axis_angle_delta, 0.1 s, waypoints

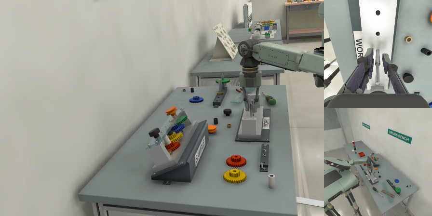R 573 69 83, 0 0 -100, 96 -27 0, 21. Base. Camera 855 1407 568, 6 -95 -32, -99 -3 -11

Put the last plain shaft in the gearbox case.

position: 0.0 -0.1 2.7; rotation: -0.25 0.41 -0.88 0.1; gripper: 2.4
base: 0.0 0.0 0.0
